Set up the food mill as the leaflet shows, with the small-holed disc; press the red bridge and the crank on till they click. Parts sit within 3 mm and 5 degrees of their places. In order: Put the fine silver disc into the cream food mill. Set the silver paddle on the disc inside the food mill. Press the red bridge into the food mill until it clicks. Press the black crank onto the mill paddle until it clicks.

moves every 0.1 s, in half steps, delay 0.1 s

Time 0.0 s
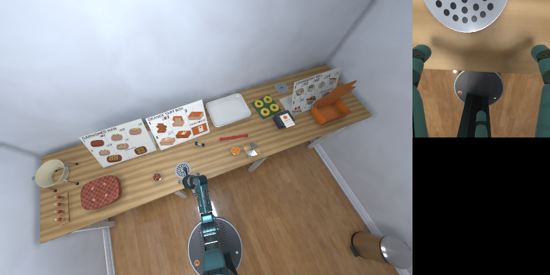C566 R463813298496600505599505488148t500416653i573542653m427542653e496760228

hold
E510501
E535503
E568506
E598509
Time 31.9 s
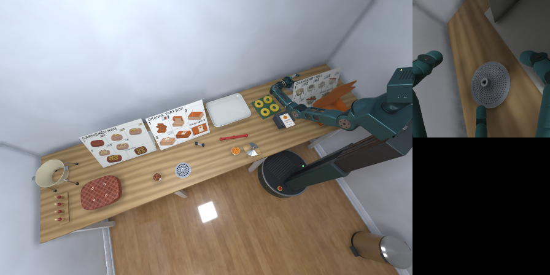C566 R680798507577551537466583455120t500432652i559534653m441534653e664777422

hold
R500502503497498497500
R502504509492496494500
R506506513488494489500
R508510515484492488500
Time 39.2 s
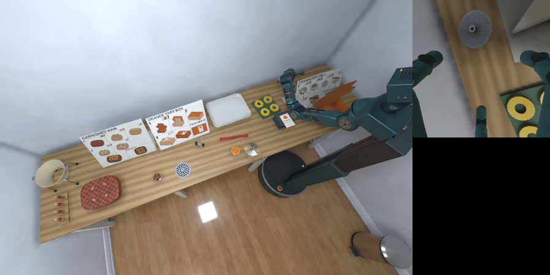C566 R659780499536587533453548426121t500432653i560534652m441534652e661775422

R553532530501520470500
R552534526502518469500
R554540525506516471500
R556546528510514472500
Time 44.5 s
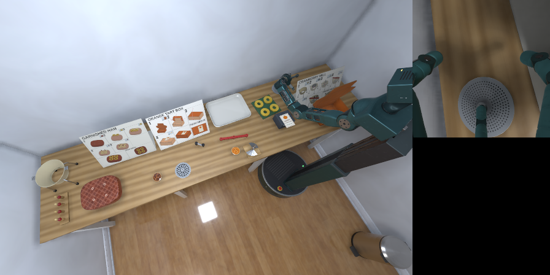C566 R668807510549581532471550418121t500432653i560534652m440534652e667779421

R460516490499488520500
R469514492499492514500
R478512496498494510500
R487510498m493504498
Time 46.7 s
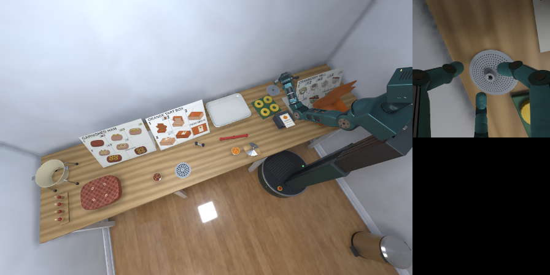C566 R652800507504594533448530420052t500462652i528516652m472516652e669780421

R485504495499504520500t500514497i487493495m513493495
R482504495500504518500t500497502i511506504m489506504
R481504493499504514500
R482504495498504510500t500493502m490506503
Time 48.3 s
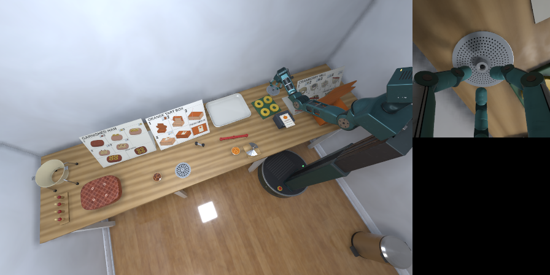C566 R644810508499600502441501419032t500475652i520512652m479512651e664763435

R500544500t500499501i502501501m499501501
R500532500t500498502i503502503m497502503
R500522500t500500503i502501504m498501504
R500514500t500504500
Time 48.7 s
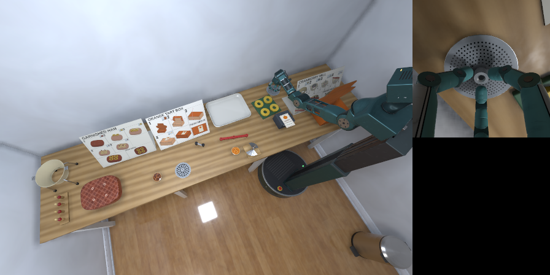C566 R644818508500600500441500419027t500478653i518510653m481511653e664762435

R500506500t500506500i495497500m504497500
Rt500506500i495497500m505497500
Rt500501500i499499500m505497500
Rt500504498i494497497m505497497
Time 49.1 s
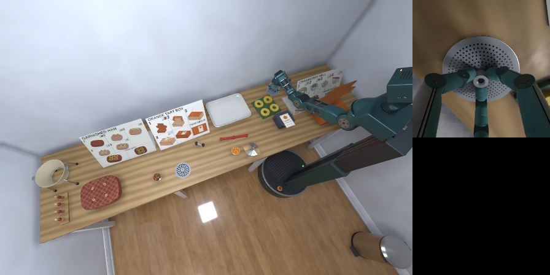C566 R644818508500600500441500419019t500482654i515509654m485509654e664763435

R500502500t500512493i484491490m515491490
Rt500517491i479488486m519489487
Rt500516492i480488488
Ri481489488m518490489
R500496500
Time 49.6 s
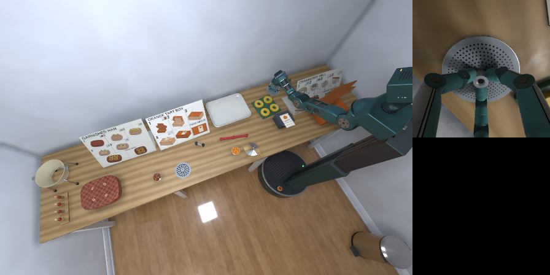C566 R644819508500600500441500419016t500483652i513508652m486508652e664763435

R500476500503498500500
R500458500507498502500
R502458499519498507500
R502468496533498514500t500516492i480488487m519489488
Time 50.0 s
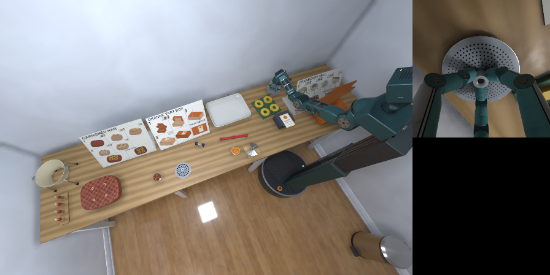C566 R644813509498600505442503419016t500483652i513508652m486508652e665767432

R502474493542496514500t500518491i477486485m522487486
R502474496544496514500t500520489i475485483m524486484
R502464496544496514500t500521489i474485482m525486483
R503450497543492513500
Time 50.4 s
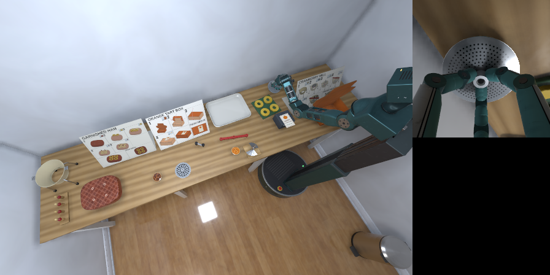C566 R645807508488593535443522421015t500484652i513508652m486508652e671783418

R504426499536488508500
R507406502530486501500
R508390506519484494500
R512386508508482488500
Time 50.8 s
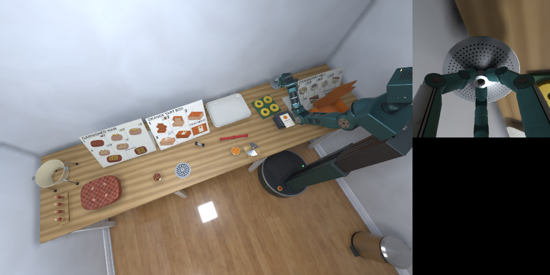C566 R645789509480581556449540424015t500484652i513508652m486508652e673785415

R520390514505484485500
R527404519505488485500
R530432519505492490500
R530462516503496495500
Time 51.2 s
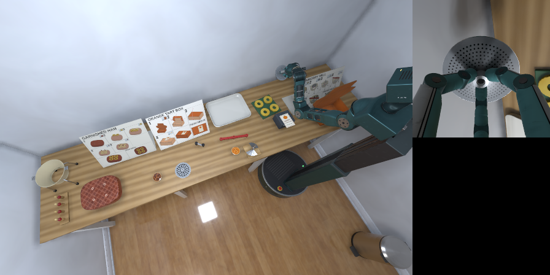C566 R650767512482580557462548421015t500484652i513508652m486508652e672777425

R519484510
hold
hold
hold
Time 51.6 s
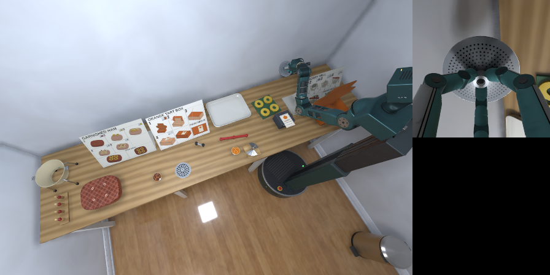C566 R654763514483580558463549421015t500484652i513508652m486508652e673776427

hold
hold
B498500504
B495500511
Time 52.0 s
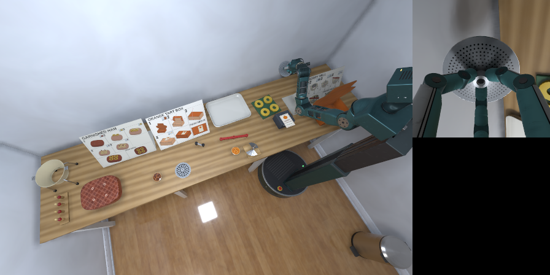C566 R653764514483580557464549421015t500484652i513508652m486508652e673776427

B492500520
B489500528
R499498496 B486500536
B482499543
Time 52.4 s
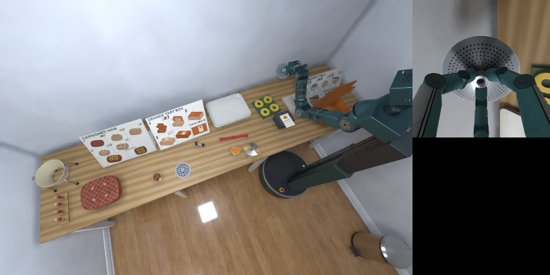C566 R644764505478580556470549418015t500484652i513508652m486508652e670776420

R499498498 B479499550
B477499555
R501496497501498502500 B475499561
B473498567
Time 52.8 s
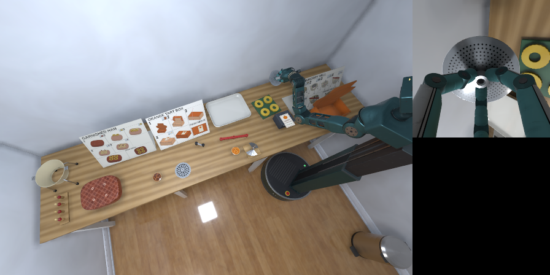C566 R626764485469580552484549414015t500484652i513508652m486508652e667776405

B471498571
B469498574
B468498577
B467497580
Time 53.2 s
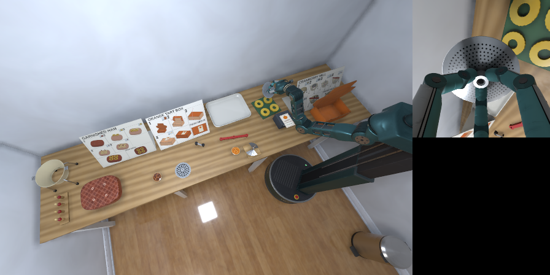C566 R608764453458580543504549413015t500484652i513508652m486508652e666776385

R500500500 B467497581
B466497581
B466497580
R502498500 B466497580
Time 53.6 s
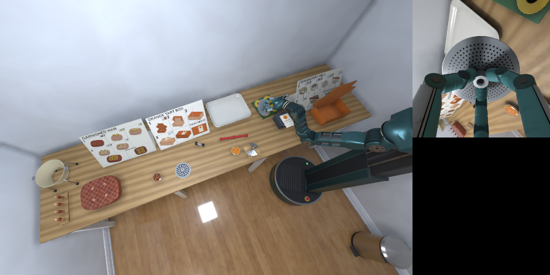C566 R597764414448580531526549417015t500484652i513508652m486508652e670776363

B467497578
B469497576
B470497572
B471497568
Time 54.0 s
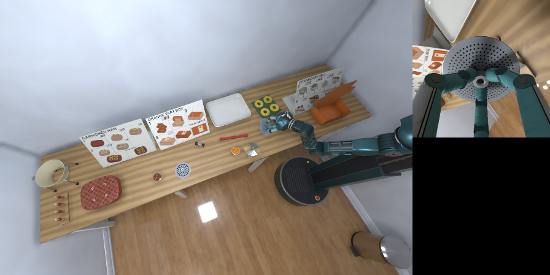C566 R596763376442580518545549425015t500484652i513508652m486508652e679776344

B473498563
R501500503i475484482 B476498557
Ri475484482 B478498552
Ri475484482 B481498547
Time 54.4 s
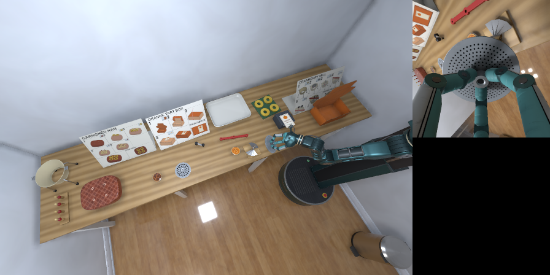C566 R602764348440580507558549435015t500484652i513508652m486508652e690777331

R499500502i475484482 B484498539
Ri475484482 B487499532
R499500502i475484482 B489499525
Ri475484482 B493499519
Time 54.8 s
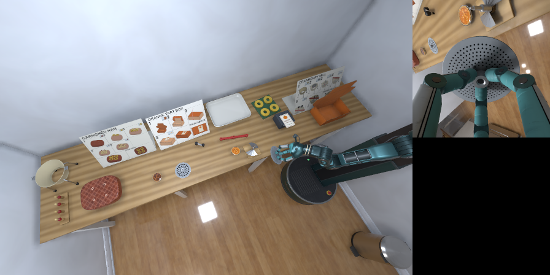C566 R608764333440580501564549441015t500484652i513508652m486508652e697777325

R499500502i475484482 B496499512
R498500503i475484482
R497500501i475484482
Ri475484482
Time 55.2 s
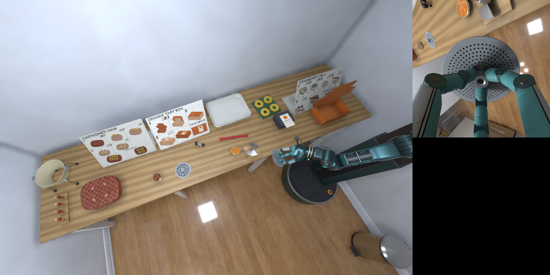C566 R609764331440580500565549442015t500484652i513508652m486508652e698777324

Ri475484482
Ri475484482
Ri475484482
Ri475484482
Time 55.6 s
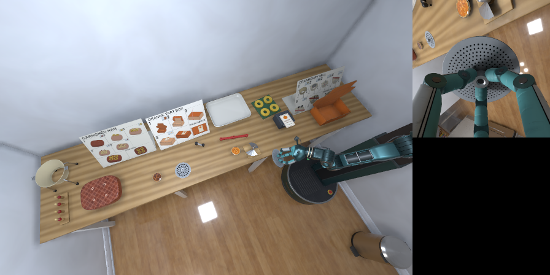C566 R609764330440580500565549442015t500484652i513508652m486508652e698776324

Ri475484482
Ri475484482
Ri475484482
Ri475484482 B501500500
Ri475484482 B503500500
Ri475484482 B506500500
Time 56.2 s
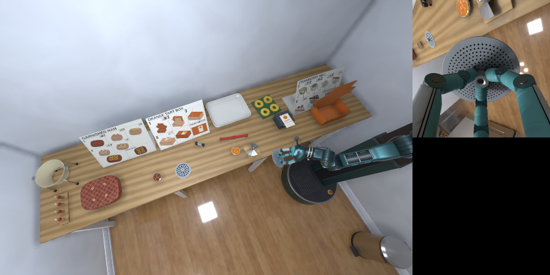C566 R608763330440580500565549442015t500484652i513508652m486508652e697776324

Ri475484482 B509500501
Ri475484482 B513500502
Ri475484482 B517500503
Ri475484482 B520500504
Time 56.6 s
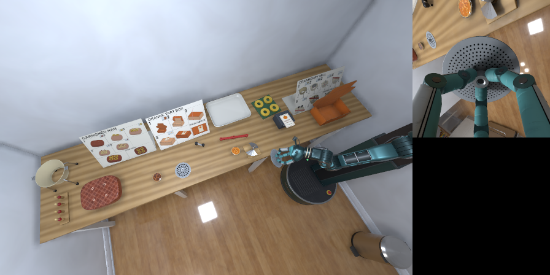C566 R604763330439580500565549442015t500484652i513508652m486508652e692776322

Ri475484482 B523500505
Ri475483482 B526500505
Ri475483482 B530501506
Ri475483482 B533501507
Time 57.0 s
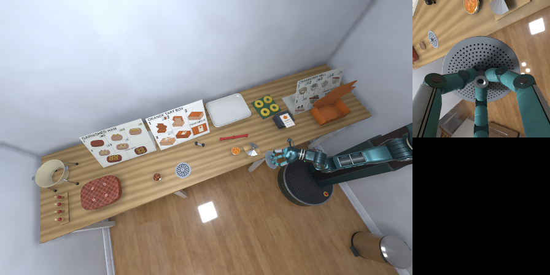C566 R594763327440580500564549441015t500484652i513508652m486508652e681776318

Ri475483482 B536501506
Ri475483482 B539501504
Ri475483482 B542501504
Ri475483482 B545501503
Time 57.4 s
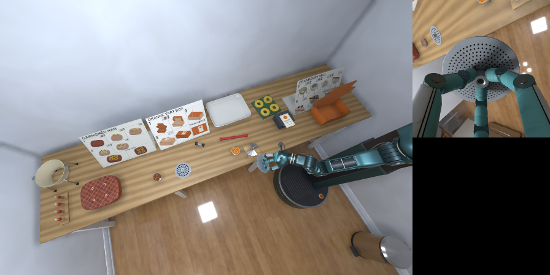C566 R579763320440580500565549442015t500484652i513508652m486508652e666776312

Ri475483482 B547501502
Rt501521488i475483482 B550501502
Ri475483482 B552501501
Ri475483482 B555501500
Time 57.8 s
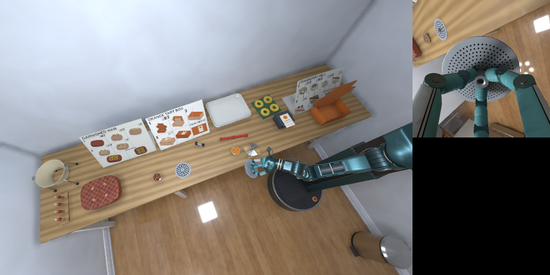C566 R559763311440580500565549442015t500484652i513508652m486508652e645776304

Ri475483482 B557501499
Ri475483482 B560501498
Ri475483482 B562501498
Ri475483482 B564501498
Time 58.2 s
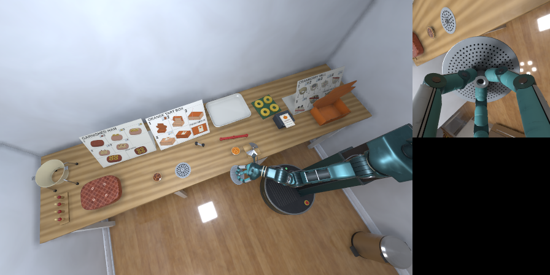C566 R535763302440580500565549442015t500484652i513508652m486508652e621776294

Ri475483482 B565501497
Ri475483482 B567501497
Ri475483482 B568501497
Ri475483482 B570500497
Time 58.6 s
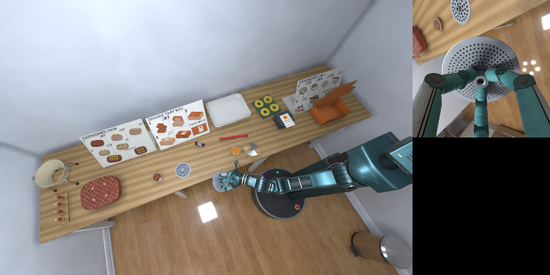C566 R508763291440580500565549442015t500484652i513508652m486508652e594776283

Ri475483482 B571500497
Ri475483482 B573500499
Ri475483482 B574500499
Ri475483482 B574500499
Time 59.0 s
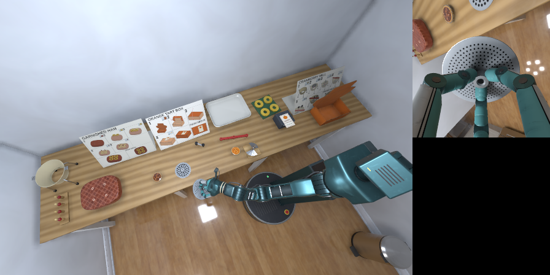C566 R479764280440580500565549442015t500484652i513508652m486508652e564776272

Ri475483482 B574500499
Ri475483482 B575500499
Ri475483482 B576500499
Ri475483482 B576500499
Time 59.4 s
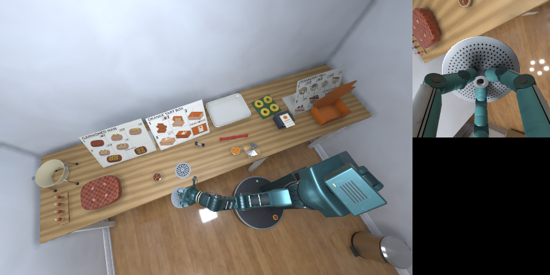C566 R448763269440580500565549442015t500484652i513508652m486508652e533776260

Ri475483482 B576500499
Ri475483482 B576500499
Ri475483482 B576500500
Ri475483482 B575500500
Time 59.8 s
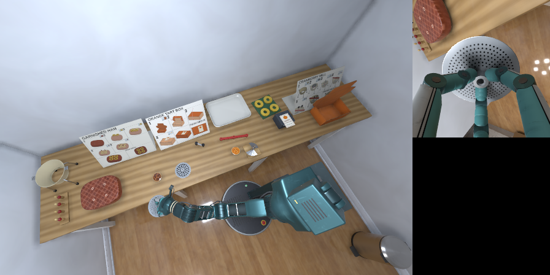C566 R417764257440580500564549441015t500484652i513508652m486508652e502776248

Ri475483482 B574500499
Ri475483482 B573500499
Ri475483482 B573500499
Ri475483482 B572500499
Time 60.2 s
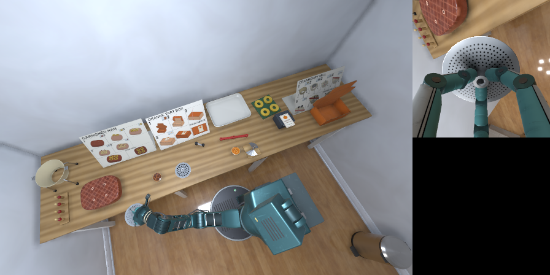C566 R386764246440580501564549441015t500484652i513508652m486508652e472776237

Ri475483482 B571500499
Ri475483482 B570500500
Ri476483482 B568500500
Ri476483482m525486482 B566500499
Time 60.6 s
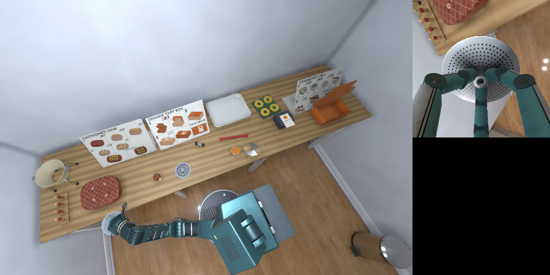C566 R357764235440580501564549441015t500484652i513508652m486508652e443776226

Ri476483482 B564500499
Ri475483482 B562500499
Ri475483482m525486483 B560500500
Rt501521488i475483482m525486483 B559500500
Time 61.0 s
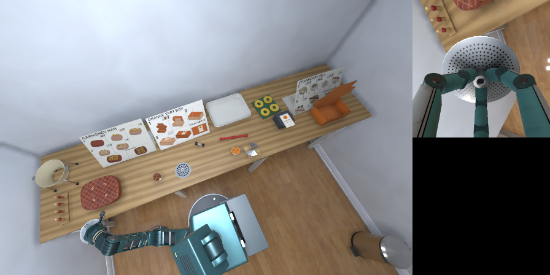C566 R331764226440580501564549441015t500484652i513508652m486508652e417776217

Rt501521488i476483482m525486483 B556500500
Rt501521488i476483482m525486483 B554500499
Rt501521488i476483482m525486483 B551500499
Rt501521488i476483482m525486483 B549500499
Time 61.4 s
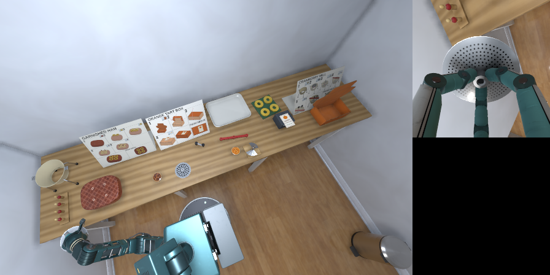C566 R308764217440580501564549441015t500484652i513508652m486508652e395776208

Rt501521488i476483482m525486483 B546500500
Rt501521488i476483482m525486483 B543500500
Rt501521488i476483482m525486483 B540500500
Rt501521488i476483482m525486483 B537500500
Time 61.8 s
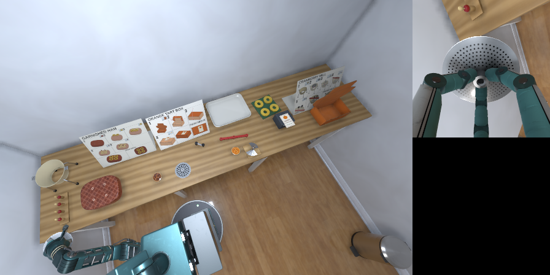C566 R289764210440580501564549441015t500484652i513508652m486508652e377776202

Rt501521488i476483482m525486483 B534500500
Rt501521488i476483482m525486483 B531500499
Rt501521488i476483482m525486483 B528500499
Rt501521488i476483482m525487483 B525500500
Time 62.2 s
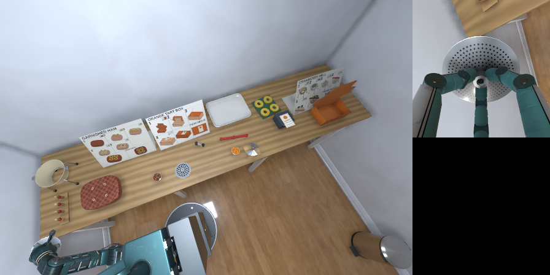C566 R276764205440580501564549441015t500484652i513508652m486508652e364776197

Rt501521488i476483482m525487483 B521500500
Rt501521488i476482482m525487483 B518500500
Rt501521488i476482482m525487483 B515500500
Rt501521488i476482482m525487483 B511500500
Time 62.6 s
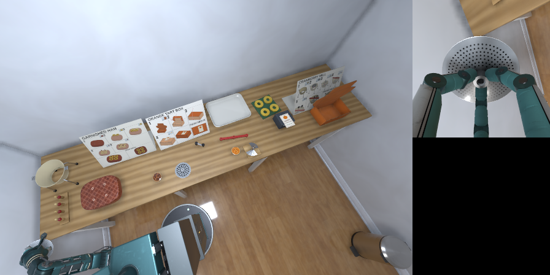C566 R267764202440580501564549441015t500484652i513508652m486508652e356776194

Rt501521488i476482482m525487483 B508500500
Rt501521488i476482482m525487483 B505500501
Rt501521488i476482482m525487483 B503500499
Rt501521488i476482482m525487483 B509500491
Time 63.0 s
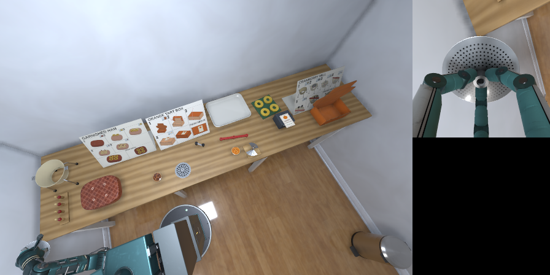C566 R264764201440580501564549441015t500484652i513508652m486508652e353776193

Rt501521488i476482482m525487483 B520500479
R496502500t501521488i476482482m525487483 B532499466
R488506500t501521488i476482482m525487483 B543499453
R490506502t501521488i476482482m525487483 B552498445
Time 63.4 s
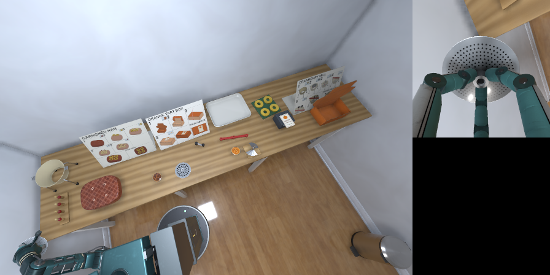C566 R256763211439579506559549436015t500484652i513508652m486508652e341776197

Rt501521488i476482482m525487483 B559497438
Rt501521488i476482482m525487483 B563496433
R501500504t501521488i476482482m525487483 B564496432
Rt501521488i476482482m525487483 B563496433
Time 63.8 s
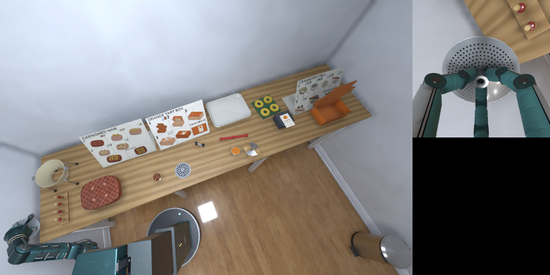C566 R235763238442580517546549426015t500484652i513508652m486508652e315777208

Rt501521488i476482482m525487483 B560496437
Rt501521488i476482482m525487483 B556497442
R504496501t501521488i476482482m525487483 B548497451
R504496498t501521488i476482482m525487483 B539498460
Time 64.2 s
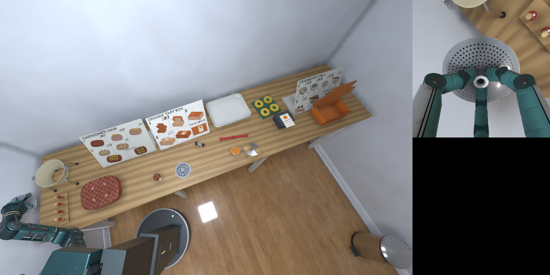C566 R219764268446580527532549419015t500484652i513508652m486508652e294776223

Rt501521488i476482482m525487483 B528499472
R506494496t501521488i476482482m525487483 B516499485
R506494494t501521488i476482482m525487483
R506494494t501521489i476482482m525487484
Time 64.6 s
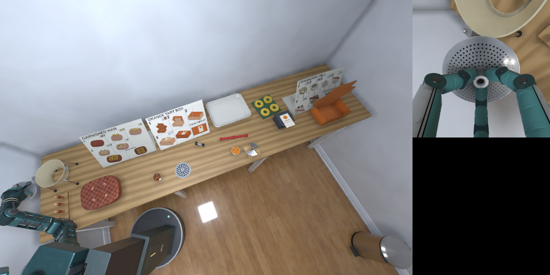C566 R214764281449580531526549417015t500484652i513508652m486508652e287776228

Rt501521489i476482482m525487484
Rt501521488i475482481m525487483
Rt501521488i476482482m525487483
Rt501521488i476482482m525487483
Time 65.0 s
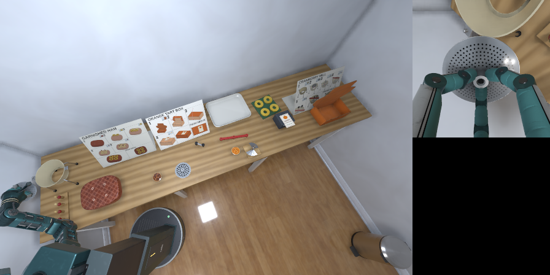C566 R215763280448580531525549417015t500484652i513508652m486508652e288776228

Rt501521488i476482482m525487483
Rt501521488i475482481m525487483
Rt501521488i475482481m525487483
Rt501521488i475482481m525487483
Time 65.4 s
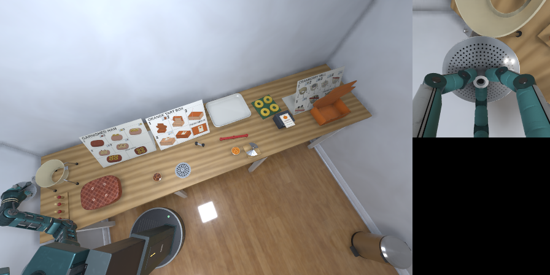C566 R215763280448580531525549417015t500484652i513508652m486508652e288776228

R502500508t501521488i476482481m525487483
R506502528502500498500t501521488i476482481m525487483
R514506552506500496500t501521488i475482481m525487483
R525512576510502494500t501521488i476482482m525487483
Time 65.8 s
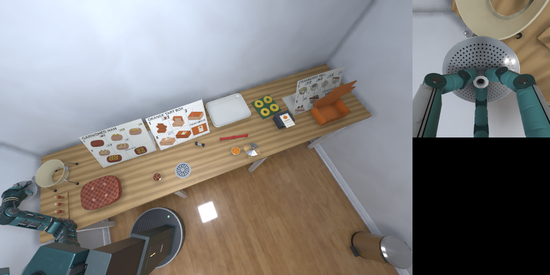C566 R216764284449580532526550417015t500484652i513508652m486508652e289776231

R531522590512500492500t501521488i476482482m525487483
R533530594506500486500t501521488i476482482m525487483
R531534582496500478500t501521489i476482482m525487484
R522526560486498470500t501521488i476482482m525487484
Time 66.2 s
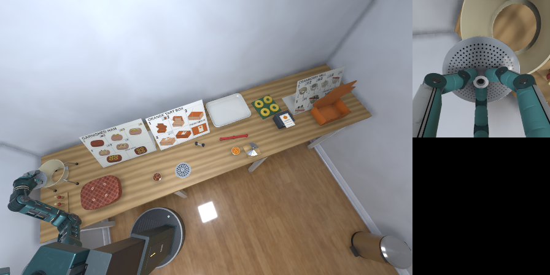C566 R223770303457583536531551420015t500484652i513508652m486508652e292774240

R514520540476498466500t501521488i476482482m525487484
R510514526472500466500t501521488i476482482m525487483
R508512520472500468500t501521488i476482482m525487483
R504510518472500470500t501521488i476482481m525487483
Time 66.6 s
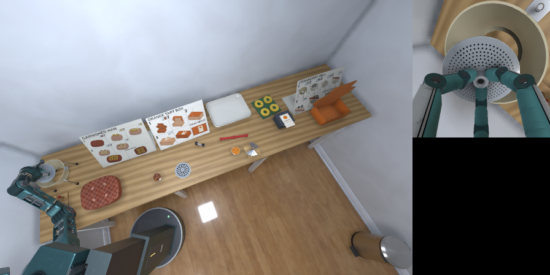C566 R226775311479596519542527413015t500484652i513508652m486508652e286759250

R504508514474500474500t501521488i476482482m525487484
R504504508480500480500t501521488i476482482m525487484
R502504504488500486500t501521488i476482482m525487484
R500502502t501521488i476482482m525487484
